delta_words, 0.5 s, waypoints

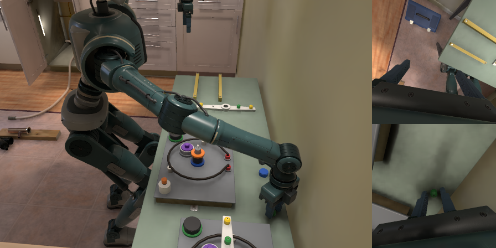R 259 723 556, 0 100 0, 79 0 61, 30. L 4 490 1519, 0 100 0, 15 0 -99, 110. Base. Camera 741, 0 59 81, 100 0 0

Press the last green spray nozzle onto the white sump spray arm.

R down 2 near 1 tipaway 0 close 30 L right 0 B500500500
